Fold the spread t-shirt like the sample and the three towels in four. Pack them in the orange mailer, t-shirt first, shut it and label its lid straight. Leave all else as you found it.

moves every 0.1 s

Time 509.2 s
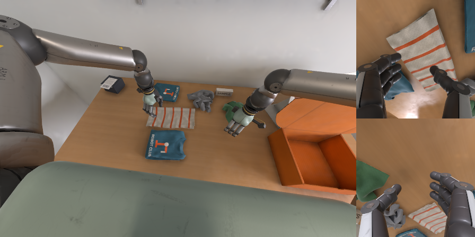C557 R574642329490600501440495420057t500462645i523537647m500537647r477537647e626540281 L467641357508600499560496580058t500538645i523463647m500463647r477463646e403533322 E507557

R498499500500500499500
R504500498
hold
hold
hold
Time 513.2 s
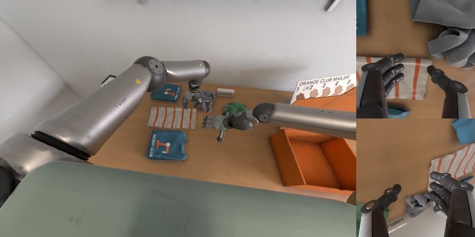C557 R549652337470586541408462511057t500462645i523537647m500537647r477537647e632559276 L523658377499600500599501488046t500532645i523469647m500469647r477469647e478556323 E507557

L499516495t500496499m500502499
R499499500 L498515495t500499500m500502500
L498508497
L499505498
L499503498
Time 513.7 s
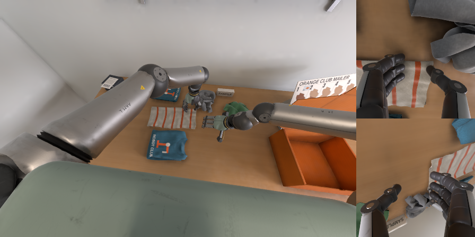C557 R549652337470586541408462511057t500462645i523537647m500537647r477537647e632559276 L523665376499600500599501488042t500531645i523471647m500471647r477471647e480561322 E507557

L498502498
L497502498
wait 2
L498501498
Lt500498500i500501500m500501500r500501500
R499499499 Lt500495499i500503499m500503499r500503499
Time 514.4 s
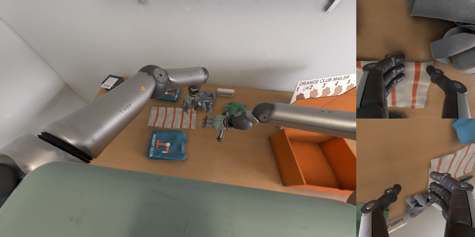C557 R549652337470586541408462511057t500462645i523537647m500537647r477537647e632559276 L523665376499600500599501488042t500530645i523471647m500471647r477471647e480561322 E507557

Lt500491498i500505499m500505499r500505499
Lt500490498i500506499m500506499r500505499
Lt500491498m500505499r500505499
Lt500493499i500504500m500505500r500504500
Lt500495499i500504500m500505500r500504500
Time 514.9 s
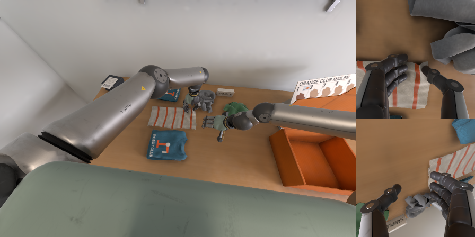C557 R549652337470586541408462511057t500462645i523537647m500537647r477537647e632559276 L523666376499600500599501488026t500520643i523477646m500477646r477477645e480561321 E507557

Lr500504500
Lt500496499i500504499m500504499r500504499
Lt500497500r500503500
Lt500497500i500503500m500503500r500503500
Lt500497500i500503500m500503500r500503500
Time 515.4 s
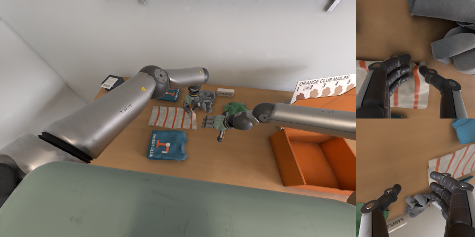C557 R549652337470586541408462511057t500462645i523537647m500537647r477537647e632559276 L523666376499600500599501488016t500516642i523482645m500482645r477481645e480561321 E507557

Lt500497500i500503500m500503500r500503500
Lt500497500i500503500m500504500r500503500
Lt500497500i500503500r500503500
Lt500497500m500504500r500503500
Lt500496499i500503499r500503499
Lm500504499r500503500
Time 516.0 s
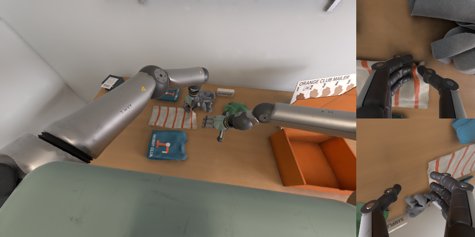C557 R549652337470586541408462511057t500462645i523537647m500537647r477537647e632559276 L523666376499600500599501488010t500512642i523486645m500485646r477486645e480561321 E507557

Lt500496499i500503500m500504499r500503500
hold
Lm500504499
L498499498500500499500t500497499i500502500m500505499r500502500
Lt500496499
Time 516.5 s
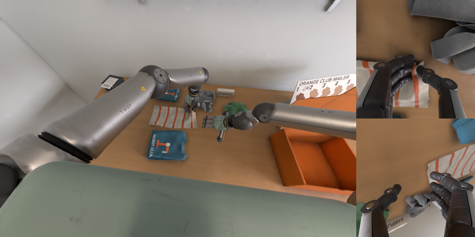C557 R549652337470586541408462511057t500462645i523537647m500537647r477537647e632559276 L523666376499600500599501488005t500510642i523489645m500487645r477488645e479561322 E507557

hold
Li500501500m500503500r500502500
Li500501500
Lt500497499m500504499
L498498498i500502500r500502499
Lt500497499
L498497499t500497499m500504499
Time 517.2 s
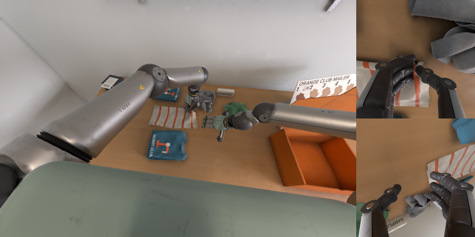C557 R549652337470586541408462511057t500462645i523537647m500537647r477537647e632559276 L523665376500600500599500488001t500508642i523492645m500489646r477491645e479561322 E507557

L498496498r500501500
L498494498t500497499
L497492498
L497491497i500501500m500504499
L496490497t500497499r500501500
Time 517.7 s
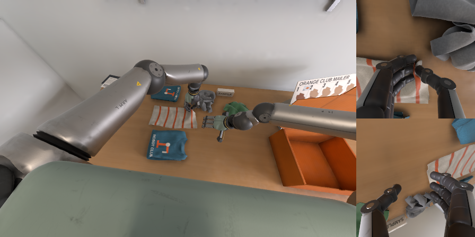C557 R549652337470586541408462511057t500462645i523537647m500537647r477537647e632559276 L523662376500600500599500488001t500508642i523492645m500489646r477492645e477558323 E507557

L496488497e496498502
L497486497t500496499
L496487496
L497487497m500505499
L497487497i500501500r500501500
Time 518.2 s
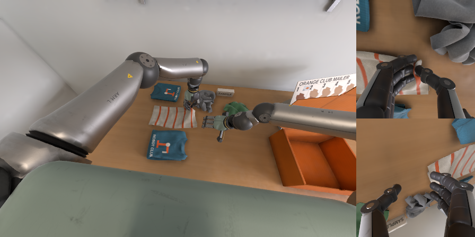C557 R549652337470586541408462511057t500462645i523537647m500537647r477537647e632559276 L522656375500600500599500488000t500507642i523493645m500489646r477493645e473554325 E507557

L497488497t500496499
L497489497
L497490497i500501500m500506498r500501500
L497492498t500495498
L498496498i500501500r500502500
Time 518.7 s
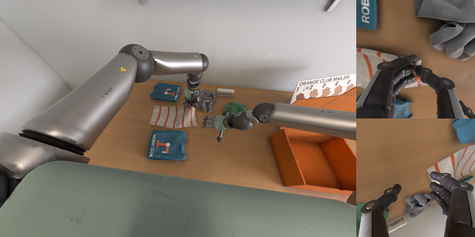C557 R549652337470586541408462511057t500462645i523537647m500537647r477537647e632559276 L521651374500600500599500488000t500507643i523494645m500489647r477494645e470549327 E507557

Lm500507498
Lt500495498
Li500501500
hold
R498500500501499500500 L498498499500500499500t500494498
R497500502501497500500 L498497499500500497500
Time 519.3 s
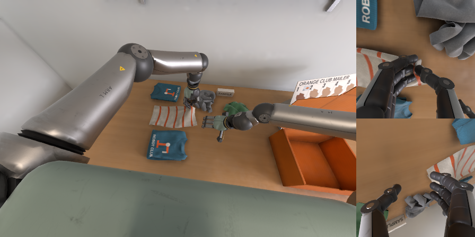C557 R549652337470586541408462510057t500462645i523537647m500537647r477537647e632559276 L521651374500600500599500488000t500507643i523495645m500489647r477495645e469549327 E507557

R495501504501495500500 L497497499500500496500
R493502506501493500500 L495497499499500495500i500501499m500508497r500501499
R492503507501491500500 L495497499499500494500t500494497
R492503508502490500500 L494496500499500493500
R491503508502490500500 L495495500499500493500r500501500
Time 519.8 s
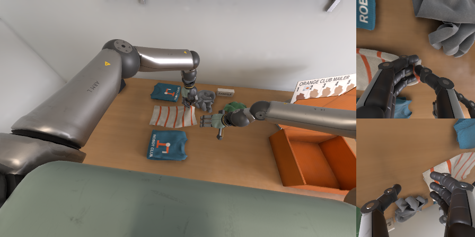C557 R545654341463585538408462495057t500461645i523537647m500537647r477537647e630560278 L519649375511599499599489488000t500507643i523497644m500489647r477495644e459548329 E507557

R491503509502490501500 L495495500499500493500
R492504509502490501500 L495495499499500492500
R492504509502490500500 L495496499499500492500i500500501
R491503508502489500500t500501500i500499500r500499500 L495496499499500492500
R491503508502489500500 L495496500499500493500
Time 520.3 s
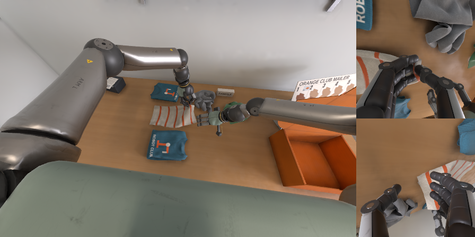C557 R541656346456583533410462477057t500462645i523537647m500537647r477537647e627561282 L518647375524597497596476488000t500507643i523496645m500489647r477495645e447548331 E507557

R492504509502490500500 L494496500499500493500
R491504509502490501500 L495496499499500492500
R491504509502490501500e489499513 L495496499499500492500
R491503508502490500500e488500513 L496496500499500493500
R492503509502490500500m500499500e487502513 L495495500499500493500
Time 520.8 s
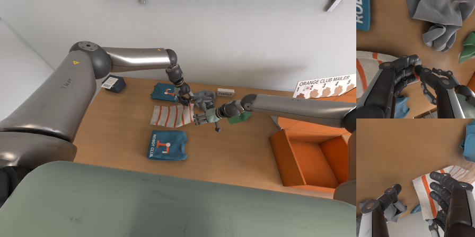C557 R536659351449582526418463457057t500462645i523536647m500537647r477536647e622562288 L516645375538592495592462489000t500507643i523496645m500489647r477495645e437550331 E507557

R492504509501490500500 L495496499499500492500
R492503508501490500500 L495496499499500493500
R492502507502491500500 L495496500500500494500
R494502506502492500500 L497496500500500494500
R495502504501494500500 L498498499499500496500
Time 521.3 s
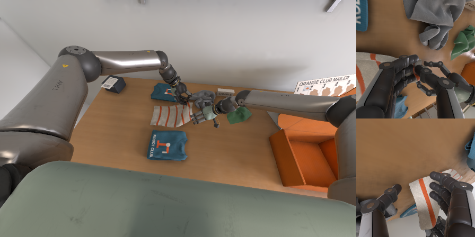C557 R533661356445581519427464443056t500462645i523536647m500536647r477536647e616563293 L514644376548587494587451490000t500507643i523496645m500489647r477495645e428552330 E507557

R498501502501497500500 L498498499500500497500
R499500500
L500499498500500500500
L500499498
hold
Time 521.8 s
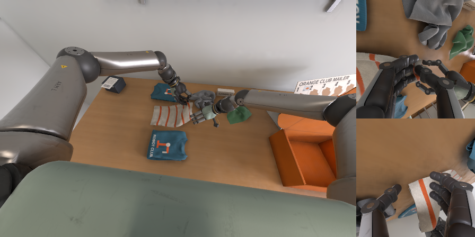C557 R532662356445581519428464441056t500462645i523536647m500536647r477536647e615563294 L514643376550587494586450490000t500507643i523496645m500489647r477495645e426553329 E507557

hold
hold
L500499500
hold
hold
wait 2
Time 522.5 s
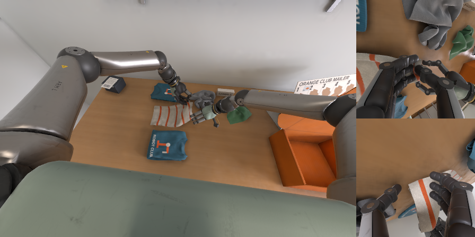C557 R532662356445581519427464441056t500462645i523536647m500536647r477536647e615563294 L514643376550587494586450490000t500507643i523496645m500489647r477495645e427553329 E507557

R499499501501497500500
R499500502501494500500
R499500503502492500500
R499500505503490500500
R498499505504488500500
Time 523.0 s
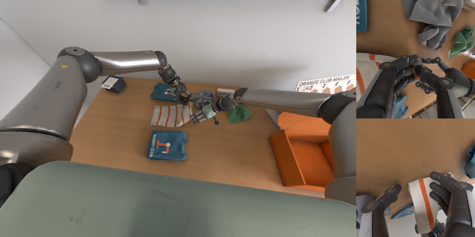C557 R532662358442581514437466430056t500462645i523536647m500536647r477536647e612562296 L514643376550587494586450490000t500507643i523496645m500489647r477495645e427553329 E507557

R497499505505488500500
R497500506505487500500
R496501506504487500500
R496501506504487500500
R496501506504487501500m500501500
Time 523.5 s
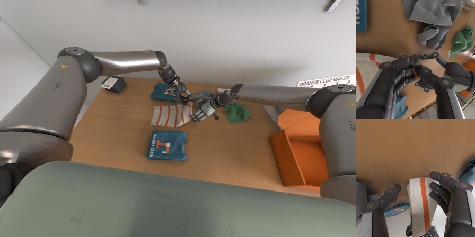C557 R530663362440580505456473414056t500462645i523536647m500536647r477536647e606562301 L514643376550587494586450490000t500507643i523496645m500489647r477495645e427553329 E507557

R495500506505487501500
R494500506505487501500t500499500i500501500r500501500
R493501505505487501500
R492501505505488501500
R492500503503490501500
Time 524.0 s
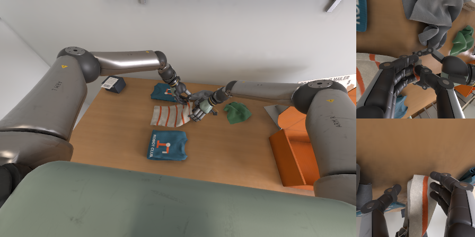C557 R526664365438578497479480404057t500462645i523537647m500537647r477537647e598562306 L514643376550587494586450490000t500507643i523496645m500489647r477495645e427553329 E507557

R491500501502492501500
R489500500502494501500
R488500498502495500500
R489500497501496500500
R490500497t500501500r500499500
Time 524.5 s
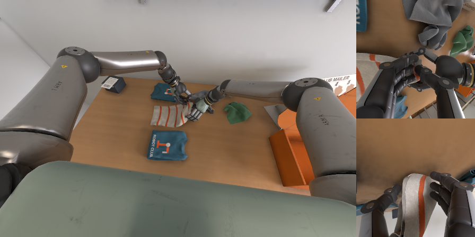C557 R521664365437578493489482402057t500462645i523537647m500537647r477537647e591562309 L514643376550587494586450490000t500507643i523496645m500489647r477495645e427553329 E507557

R491499495
R491498492498501500500r500499500
R493498490497503500500i500499500m500499500
R493498489498504500500t500502500i500498500m500498500r500498500
R496497489497507499500t500503500e507498497
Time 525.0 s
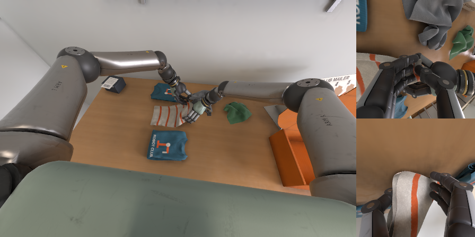C557 R516663361437577493484479404056t500463645i523536647m500536647r477536647e592563308 L514643376550587494586450490000t500507643i523496645m500489647r477495645e427553329 E507557

R498497488496511498500t500507499i500497500m500497500r500496500e510497497
R498496489496513498500t500511498i500495499m500495499r500494499
R498494489496513498500t500511498i500494499m500494499r500494499 L500499499
R499495490496513498500t500509498i500494499m500494499r500494499
R499495492497513498500t500505500m500495500r500496500
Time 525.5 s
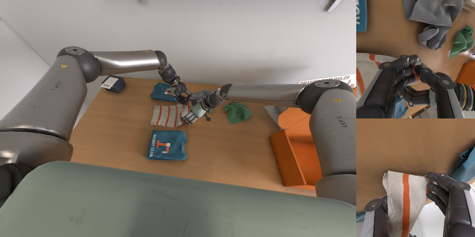C557 R516661356439580502461473412037t500474643i523529646m500529646r477529646e600561305 L514643376550587494586450490000t500507643i523496645m500489647r477495645e427553329 E507557

R500496492497513498500t500501500i500497500
R500495493496513499500
R501496494497512499500t500498501i500499501m500500501
R501496496498511499500t500496502i500501501m500501501r500501501
R500498496498509499500t500495502m500502501r500502501
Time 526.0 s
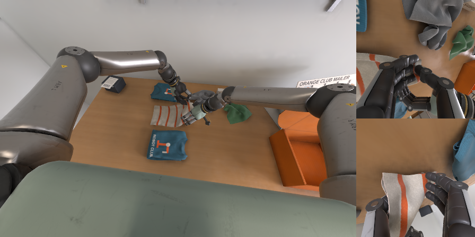C557 R516659354443581511441469425037t500473644i523528646m500528647r477528646e605561302 L514643376550587494586450490000t500507643i523496645m500489647r477495645e427553329 E507557

R500498497498506499500t500496501
R500498498499503500500t500497500i500501500m500501500
hold
hold
hold
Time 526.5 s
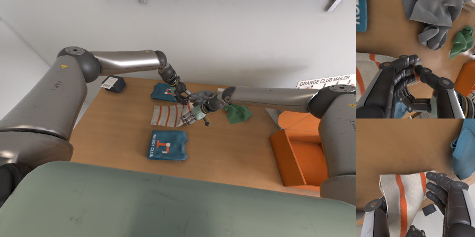C557 R516659353443582513438468428042t500469645i523529647m500529647r477528647e606562301 L514643376550587494586450490000t500507643i523496645m500489647r477495645e427553329 E507557

hold
hold
R501499500500501499500t500501500m500499500r500499500
R503499500t500504499i500498499m500497499r500497499
R504498500499502500500t500501500i500499500m500498500r500498500
R504499501499502500500t500504500i500496500m500495500r500495500
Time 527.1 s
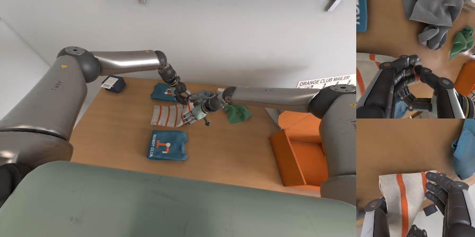C557 R517659354444582513437468429039t500471645i523528646m500527646r477527646e607561301 L514643376550587494586450490000t500507643i523496645m500489647r477495645e427553329 E507557

R504499501499502500500t500504500m500495500r500495500
R504498500i500496500m500495500r500495500
R504498500499502499500t500504500i500496500m500495500r500496500
R504499500t500504500i500496500m500495500r500495500
R503499501500501500500t500504500i500496500m500495500
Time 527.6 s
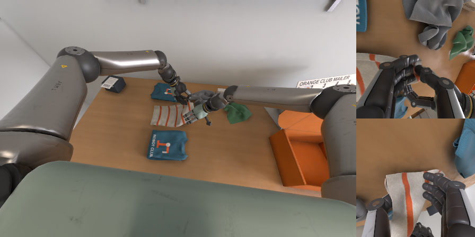C557 R519659354445583514434468432027t500476645i523523646m500520647r477521647e607561300 L514643376550587494586450490000t500507643i523496645m500489647r477495645e427553329 E507557

R502499501t500504500i500496500m500495500r500495500
R502500501t500504500i500496500r500496500
Rt500504500i500496500m500496500r500495500
R501500500t500504500i500496500m500496500
R502500501t500504500i500496500m500495500r500495500
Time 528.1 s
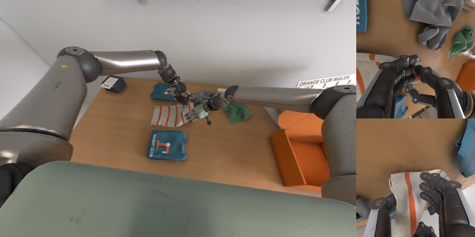C557 R520659355445582514434467432016t500481645i523517646m500514647r477514647e608561300 L514643376550587494586450490000t500507643i523496645m500489647r477495645e427553329 E507557

R502500501t500504500i500496500
R502501501t500504500i500496500m500495500r500495500
Rt500504500i500496500m500495500r500495500
R501500501t500504500i500496500m500495500r500495500
R501499500t500504500i500496500m500495500r500495500
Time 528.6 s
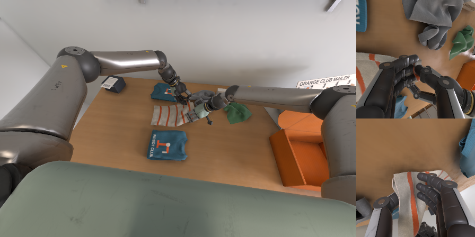C557 R521660357445582514434467432004t500486645i523512646m500508647r477508647e607562300 L514643376550587494586450490000t500507643i523496645m500489647r477495645e427553329 E507557

R500498499t500504500i500496500m500495500r500494500
Rt500504500i500496500m500494500r500494500
R500498499t500504500i500495500
Rt500505500i500495500r500496499
Rt500504499i500495500
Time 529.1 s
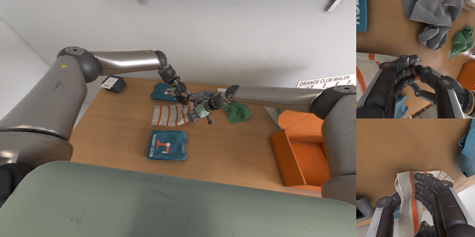C557 R522659357445582514434467432000t500488646i523507647m500505648r477502647e608561300 L514643376550587494586450490000t500507643i523496645m500489647r477495645e427553329 E507557

Rt500502499i500495500m500496498
Rt500504499i500500499m500495498
Rt500508497i500499499m500493497r500498499
Rt500511495i500498498m500491496r500496498
R500499499t500513495i500497499m500490496r500495498
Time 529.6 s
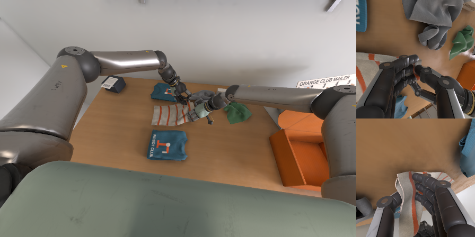C557 R522659357445582514434467432000t500489646i523503646m500505648r477500646e608561300 L514643376550587494586450490000t500507643i523496645m500489647r477495645e427553329 E507557

hold
Rt500512495
hold
R500499499
hold
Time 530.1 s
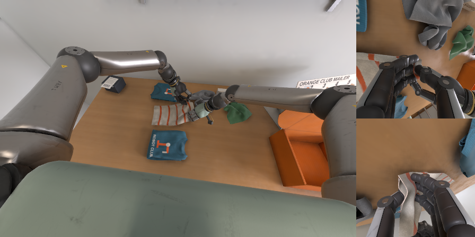C557 R522659357445582514434467432000t500490646i523500645m500506649r477496645e608561300 L514643376550587494586450490000t500507643i523496645m500489647r477495645e427553329 E507557

hold
hold
hold
R498496498499503499500 L499498499500500501500
R496494497498505498500 L498498500500499503500
R494491496497507498500 L496497500500499504500
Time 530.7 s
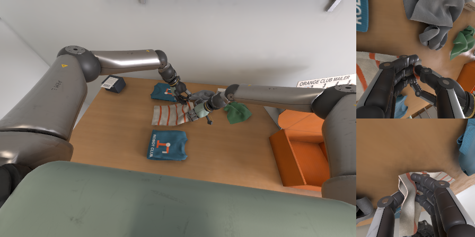C557 R521658356447583515431467435000t500490646i523500645m500506649r477496645e608561300 L514643376548588494587452490000t500507643i523496645m500489647r477495645e428552330 E507557

R492489495496509498500 L495496500500499505500
R490488495495511497500e492492506 L494496501500498506500
R488488495495512497500 L493497502500498507500
R487488496495512497500 L491497502500498508500
R487489496495512497500 L491497501500498508500
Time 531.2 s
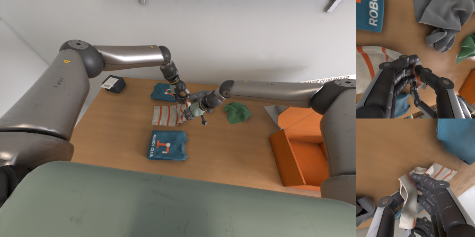C557 R516653354454587517418466454000t500490646i523500645m500506649r477496645e604558303 L510642377537593495592462493000t500507643i523496645m500489647r477495645e432548330 E507557

R486489496495512496500 L490497501500497507500
R485490496496512496500 L489498502500497506500
R483490497498511496500 L487498502500498506500
R482490498500511495500 L486499502500498506500
R481491498501511494500 L485499502500498505500
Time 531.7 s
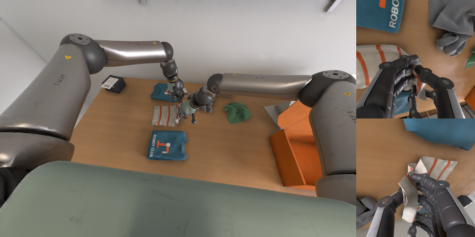C557 R507648353465591521408470475000t500490646i523500645m500506649r477496645e595555308 L504642379526596496596474497000t500507643i523496645m500489647r477495645e435545330 E507557

R480492498501511494500 L484499502501497505500
R479493499501511495500e469493512 L483499502501497506500
R480495499501511495500 L483499502500498506500
R481498499500508495500 L483499502500499504500
R481499499500505496500 L483501502500499503500
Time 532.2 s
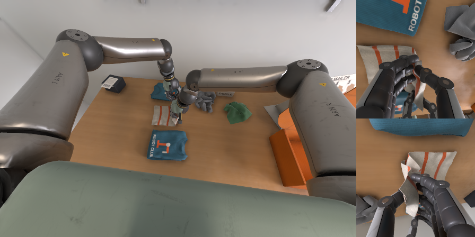C557 R498645354477593528403479492000t500490646i523500645m500506649r477498646e579552314 L496641380518598498598482501000t500507643i523496645m500489647r477495645e434543330 E507557

R481502499500503497500 L482504502501499503500
R481505500500502497500 L482505501501500503500
R482507500499501497500 L482507500500500503500
R483508499499501498500 L483509500500500503500
R484508499500501498500 L483510500501500503500
